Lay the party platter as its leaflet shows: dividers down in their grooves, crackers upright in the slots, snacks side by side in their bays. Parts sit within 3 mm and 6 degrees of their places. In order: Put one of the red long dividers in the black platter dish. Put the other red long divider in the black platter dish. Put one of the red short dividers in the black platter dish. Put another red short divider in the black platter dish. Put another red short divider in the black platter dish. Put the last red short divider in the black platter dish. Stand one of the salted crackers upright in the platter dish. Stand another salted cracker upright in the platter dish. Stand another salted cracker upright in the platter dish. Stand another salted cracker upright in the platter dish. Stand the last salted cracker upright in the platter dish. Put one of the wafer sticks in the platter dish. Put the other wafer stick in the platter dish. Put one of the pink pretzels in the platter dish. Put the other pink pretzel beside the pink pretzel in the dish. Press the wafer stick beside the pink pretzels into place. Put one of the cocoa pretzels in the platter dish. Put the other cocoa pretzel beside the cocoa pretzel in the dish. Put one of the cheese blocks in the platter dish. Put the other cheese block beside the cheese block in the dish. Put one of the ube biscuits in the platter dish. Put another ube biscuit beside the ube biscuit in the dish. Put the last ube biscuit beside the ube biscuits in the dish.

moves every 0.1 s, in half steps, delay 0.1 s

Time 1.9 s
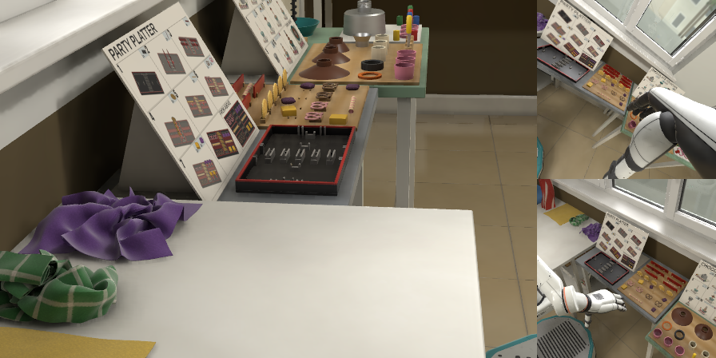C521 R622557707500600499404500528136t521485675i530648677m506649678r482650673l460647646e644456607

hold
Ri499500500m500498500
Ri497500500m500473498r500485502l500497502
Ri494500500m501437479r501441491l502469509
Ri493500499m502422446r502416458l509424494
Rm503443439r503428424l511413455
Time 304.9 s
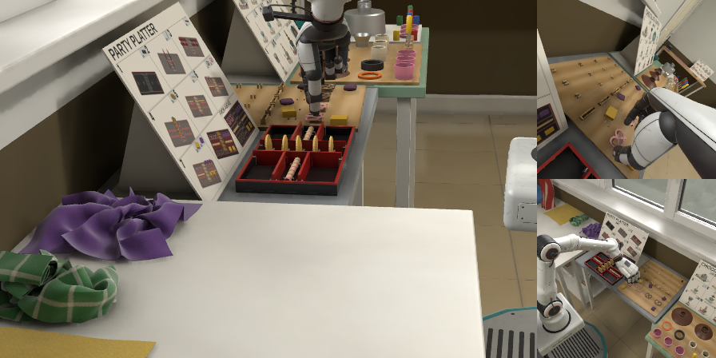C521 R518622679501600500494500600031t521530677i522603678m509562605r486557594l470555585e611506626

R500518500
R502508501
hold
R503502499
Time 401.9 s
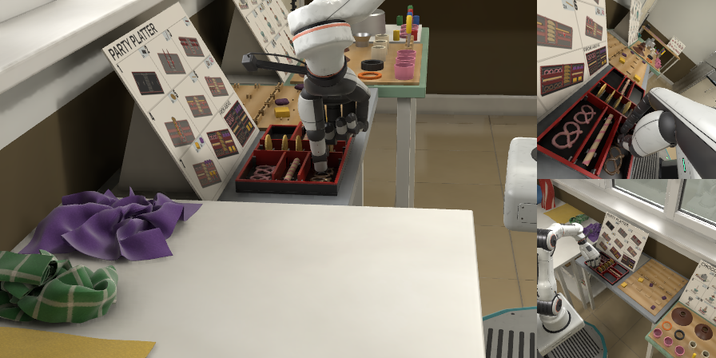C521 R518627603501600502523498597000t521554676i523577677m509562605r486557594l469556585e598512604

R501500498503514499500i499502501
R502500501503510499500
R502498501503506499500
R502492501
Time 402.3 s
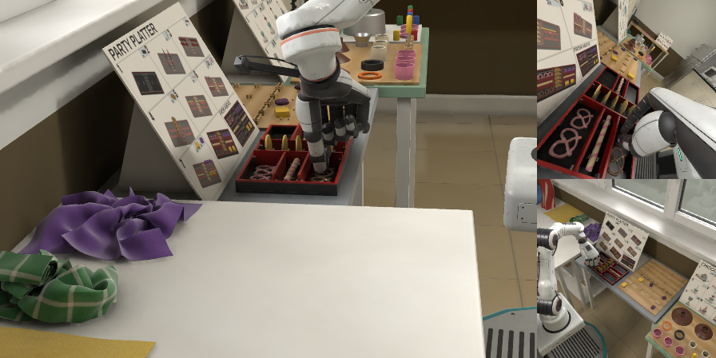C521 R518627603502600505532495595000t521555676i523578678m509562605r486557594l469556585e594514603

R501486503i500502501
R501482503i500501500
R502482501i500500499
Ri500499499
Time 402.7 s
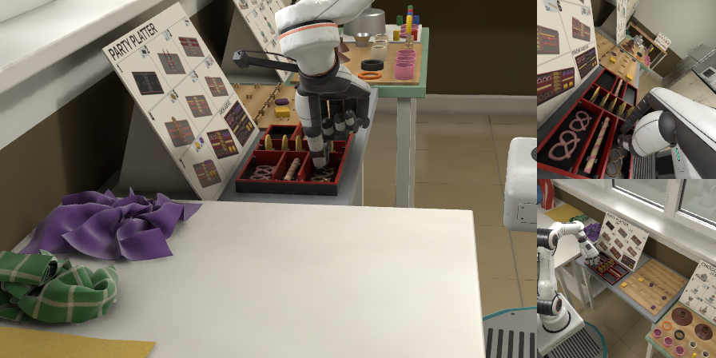C521 R518625603502600505532495594000t521554676i523580679m509562605r486557594l469556585e595514603

hold
hold
hold
hold
R493474503
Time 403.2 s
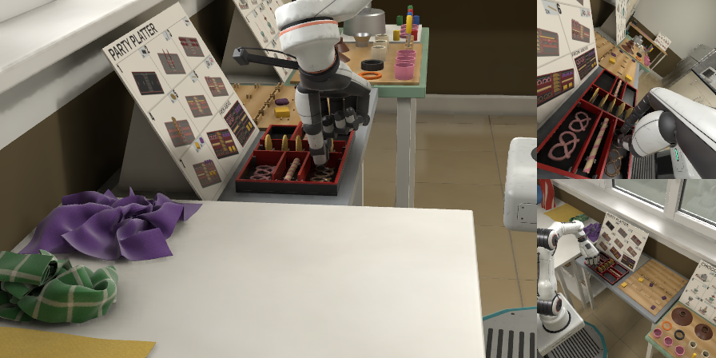C521 R518624603502600505532495594000t521554676i523579678m509562605r486557594l469556585e595514603

R481452504
R449454510497494501500
R418476516494490501500
R409502520493488503500
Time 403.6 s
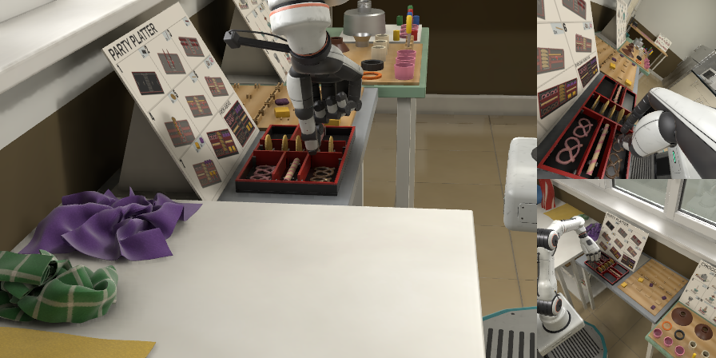C521 R512617604502600504531496595000t521554676i523579678m509562605r486557594l469556585e594514604

R417522518493490503500
R439538513496494502500
R461544508
R483528504
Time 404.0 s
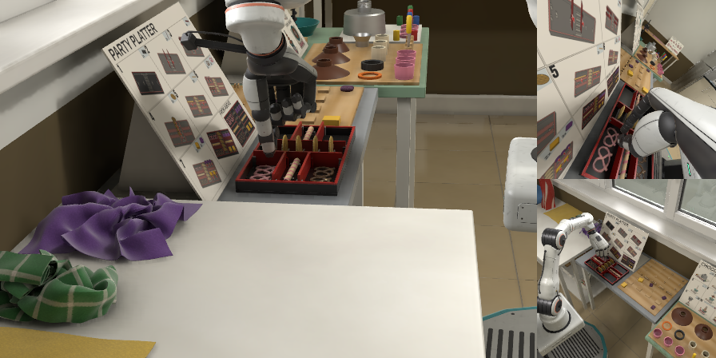C521 R495621607502600500525500597000t521554676i523579678m509562605r486557594l469556585e583521603

hold
hold
hold
hold
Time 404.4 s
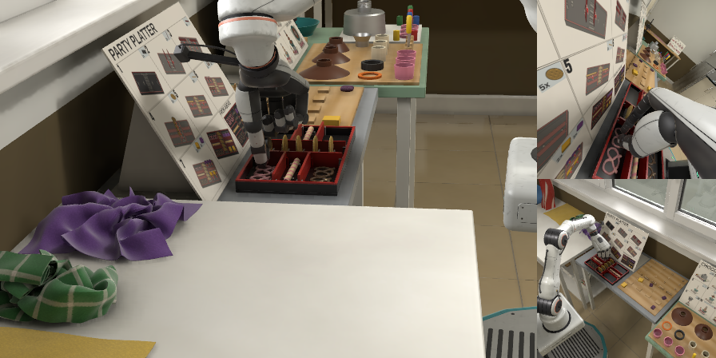C521 R492624607501600500524500597000t521554676i523579678m509562605r486557594l469556585e581523603

R503510499501498503500
R503518499503498502500
R503514499506504502500
R502502501507506500500
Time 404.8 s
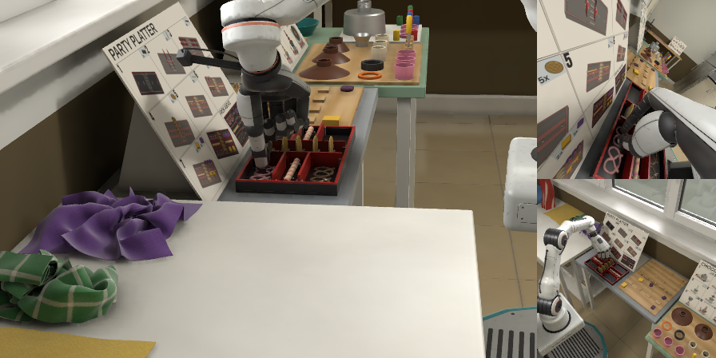C521 R493627607500600501523499597000t521554676i523579678m509562605r486557594l469556585e581523603

R502496504506506499500
R502498504504506498500t500504499i500497499m500500498r500500499l501500499
R502494501t501508498i501493498m500499495r500500496l501501496
R502486501t500501500i500499500m500501500r499500500l501500500
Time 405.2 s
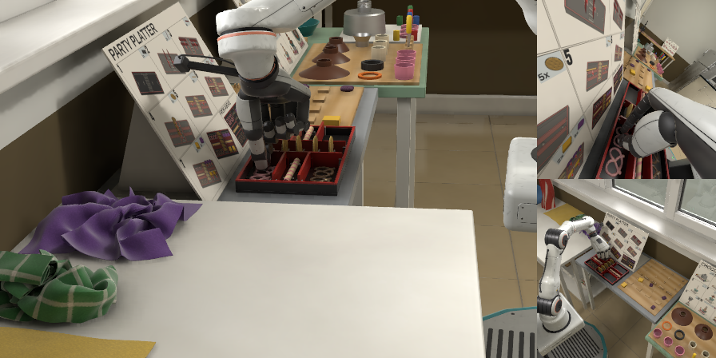C521 R493627607501600505528495596000t521555676i523579678m509562605r486557594l470556585e579525601

R502480501t500497501i500503501m500500502r500500501l500500501
R502482501
R502488501r500500501
hold
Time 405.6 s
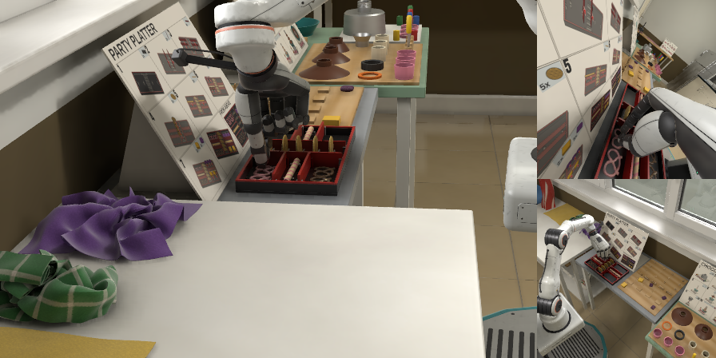C521 R493624607501600506528494596000t521555676i523579678m509562605r486557593l470556584e579525601

hold
hold
hold
R504476505500498500500t500494500i499506500
R510454511500494500500t500488500i498511500
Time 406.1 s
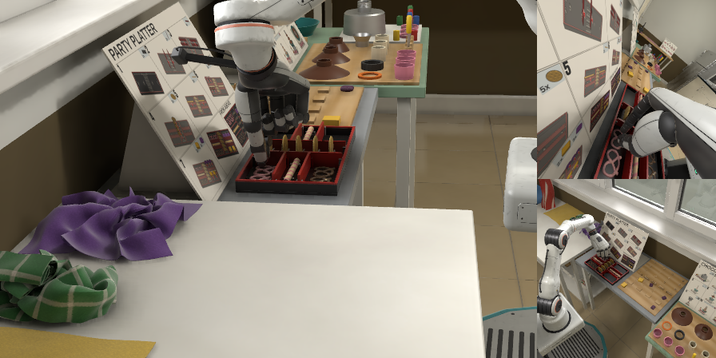C521 R493623607501600506528494596000t521554677i523579678m509561605r486557594l470556584e579525602

R522448521500482500500t500483500i498516500
R535460530500470500500t500485500i499514500
R539476535500466500500
R538490534498466499500
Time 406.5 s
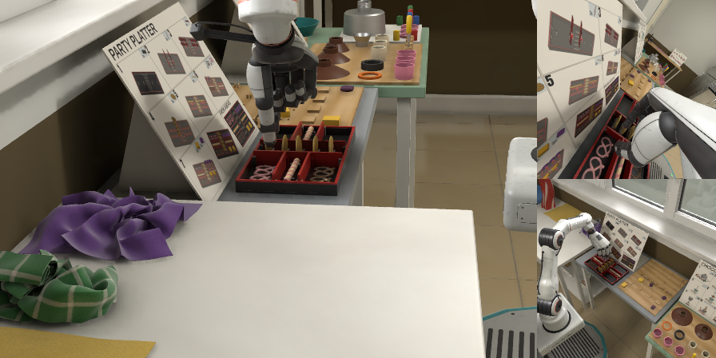C521 R498614612500600505512495599020t521537677i522596678m509562605r486557594l470556584e589517605

R533498533498464499500
R529498536500464500500
R527498539500466500500
R524496540500466500500
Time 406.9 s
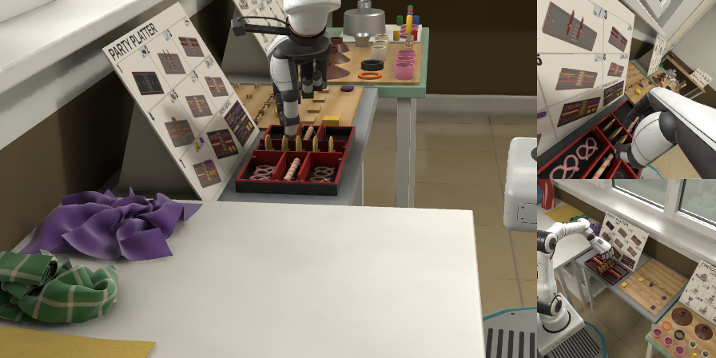C521 R504614620500600504484496599024t521535677i522598678m509562605r486557594l470556584e604509611

R524496540500466500500
R523498541500466500500
R522498543500464500500
R521498542500464500500
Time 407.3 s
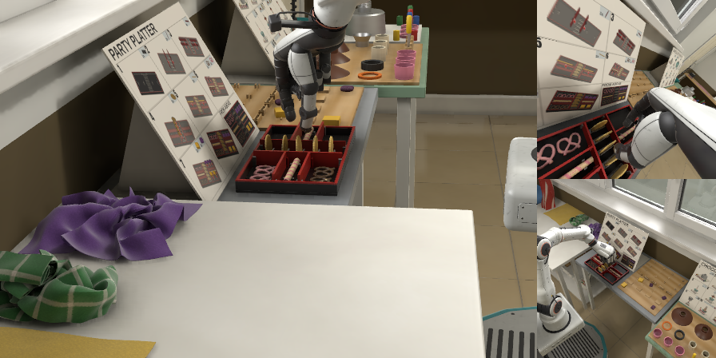C521 R509614629500600503458497591024t521535677i522598678m509562605r486557594l470556584e617504616

R521498542500466500500
R520498544499466502500
R518496545499466502500
R518496545499464502500
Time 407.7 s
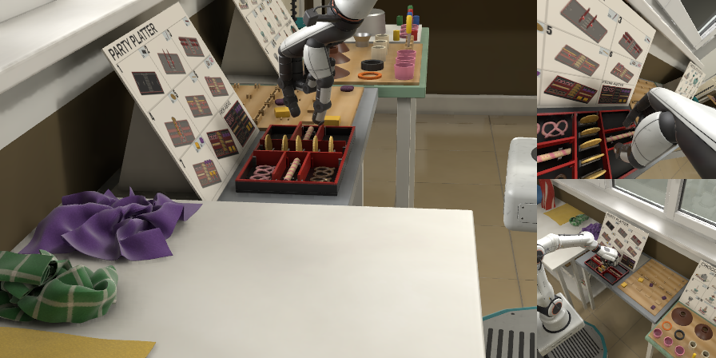C521 R513614638500600502435498576024t521535677i522598678m509562605r486557594l470556584e629502620

R517498544500464500500
R517498544500466500500
R516498541499468502500
R515498540499470502500
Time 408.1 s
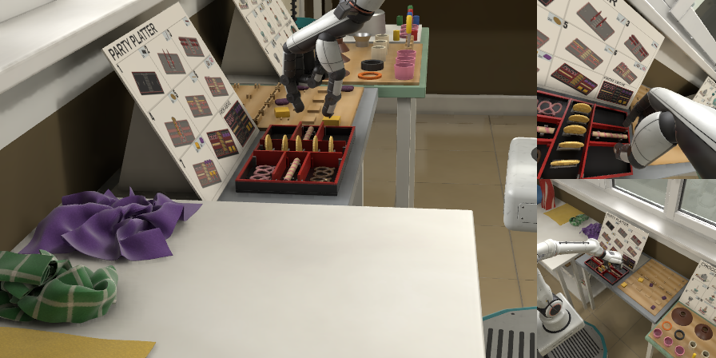C521 R517614647500600501417499556024t521535677i522598678m509562605r486557594l470556584e637502620

R514498538500474500500
R512498534502478501500
R511498531502480501500
R510500528500480500500
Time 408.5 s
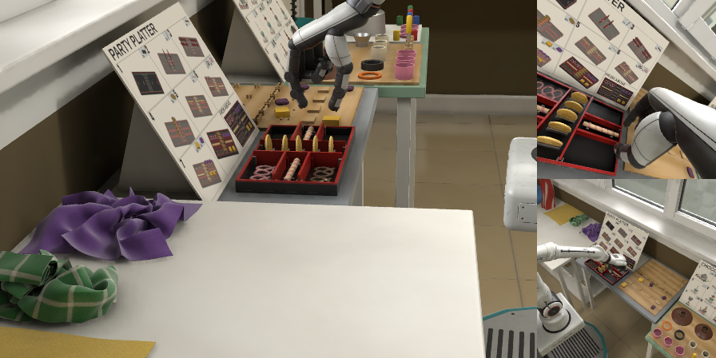C521 R519614654500600501408499538024t521535677i522598678m509562605r486557594l470556584e640502619

R510500528500478500500
R511502531500478500500
R513504532498478499500
R514508533498476499500
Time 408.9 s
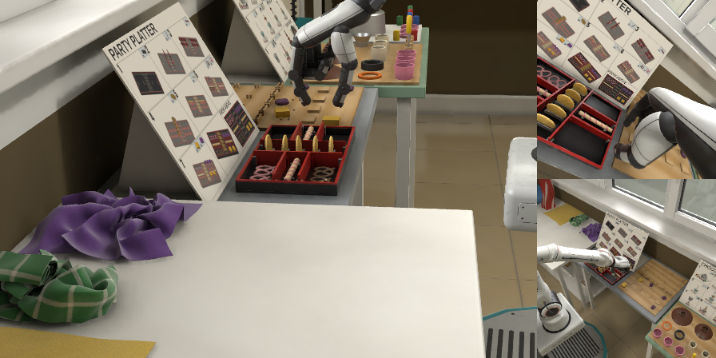C521 R521614660500600500403500522024t521535677i522598678m509562605r486557594l470556584e639502619

R515512536500476500500
R515518536500476500500
R515526536500478500500
R513524528500486500500
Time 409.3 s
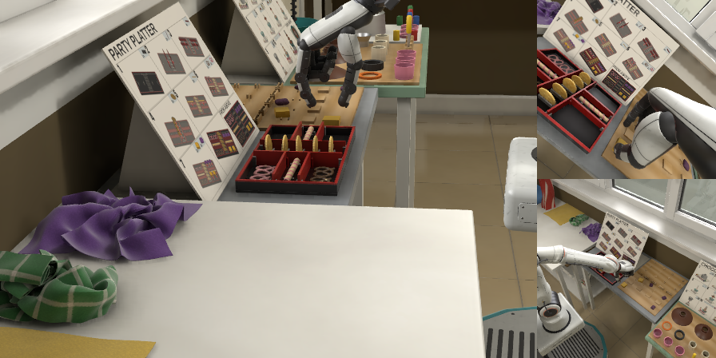C521 R524618667500600499400500504024t521535677i522598678m509562605r486557594l470556584e634502621

R507512514500494500500
hold
hold
hold
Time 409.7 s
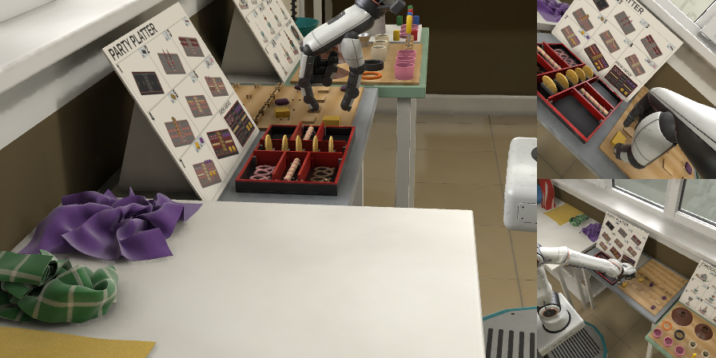C521 R526620670499600499400499500024t521535677i522598678m509562605r486557594l470556584e630502624

hold
R502500501
R502502501
R504514500
R504528500
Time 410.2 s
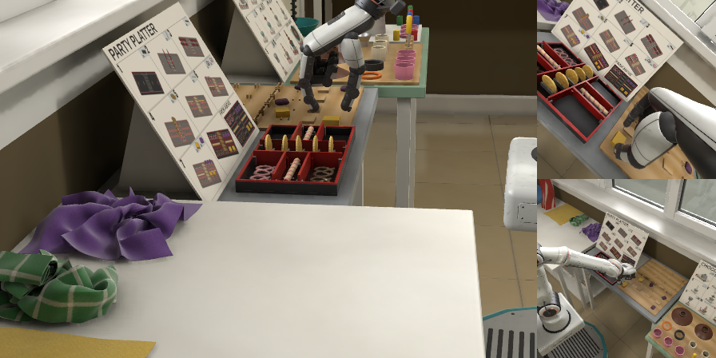C521 R526621670500600499400500500024t521535677i522598678m509562605r486557594l470556584e630502624

R504530500
R502524501
R502512501
hold
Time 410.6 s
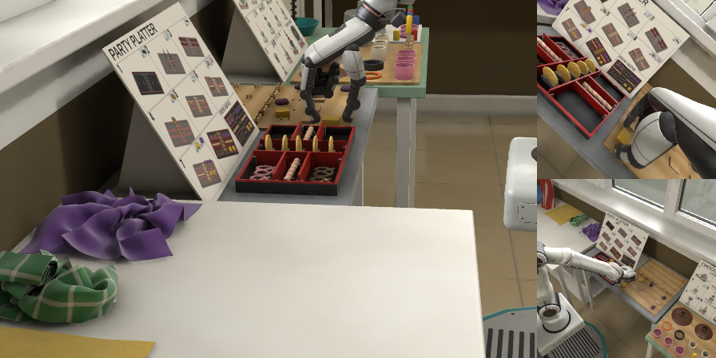C521 R526627670500600499400500500024t521535677i522598678m509562605r486557594l470556584e628503626

hold
hold
Rt500503500i499499500
Rt500506500i499496500
hold
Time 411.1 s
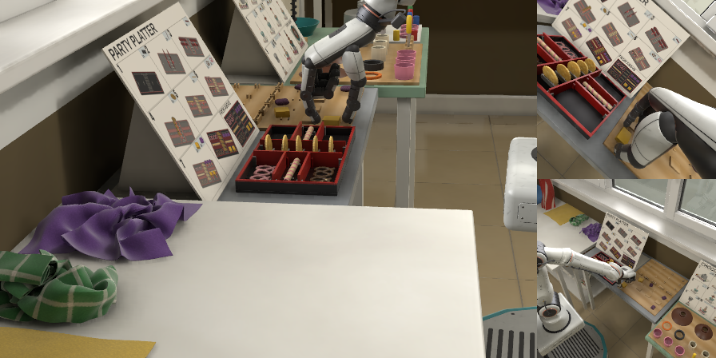C521 R526627670500600499400500500022t521536677i521597678m509562605r486557594l470556584e627503626

Rt500505500i500495500
Rt500504500i500495500
Rt500500499i500499500
Rt500503499i501496499m500500498r500500498l500500499
Rt500504499i501495499m500500495r500500496l501500496
